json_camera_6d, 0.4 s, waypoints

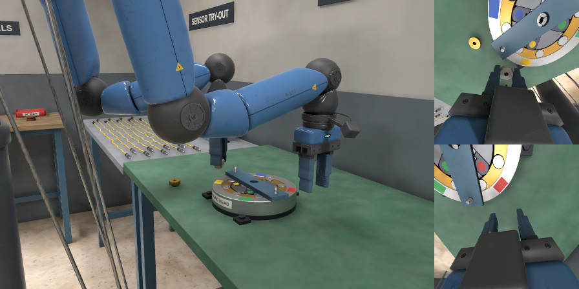R 207 83 765, 0 97 22, 80 -13 58, 44. L 3 36 910, -1 97 23, -31 22 -93, 29. Base. Camera 1188, 0 -97 -23
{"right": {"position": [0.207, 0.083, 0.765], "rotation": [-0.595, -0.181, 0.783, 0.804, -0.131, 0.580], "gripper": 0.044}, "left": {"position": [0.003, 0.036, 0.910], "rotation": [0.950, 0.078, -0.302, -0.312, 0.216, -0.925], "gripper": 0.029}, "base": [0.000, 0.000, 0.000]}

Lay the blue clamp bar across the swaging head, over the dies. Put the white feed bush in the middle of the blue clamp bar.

{"right": {"position": [0.207, 0.083, 0.765], "rotation": [-0.594, -0.181, 0.784, 0.805, -0.132, 0.579], "gripper": 0.044}, "left": {"position": [0.079, 0.052, 0.844], "rotation": [0.950, 0.072, -0.303, -0.311, 0.211, -0.926], "gripper": 0.000}, "base": [0.000, 0.000, 0.000]}
